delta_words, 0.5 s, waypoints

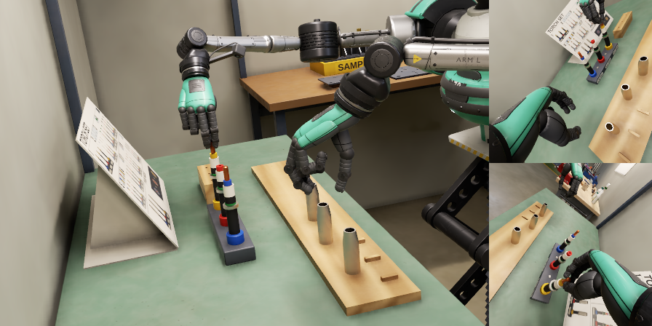R -116 350 1198, 0 100 1, 5 0 -100, 2, tips 15 39 125, 23 58 125, 6 53 126, -10 41 66, -21 39 60. L 83 340 851, 0 100 -1, 95 -1 -31, 34, tips 15 -22 124, 24 -71 125, 6 -71 125, -10 -40 66, -21 -39 59. Base. Camera 519, -4 32 95, 99 12 0

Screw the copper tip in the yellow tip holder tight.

R right 2 down 1 cw 43 close 2t501512495i499493498m500494496r500500495l501501495 L right 0 open 1t500500500i500500500m500500500r500499500l500500499 B500500500
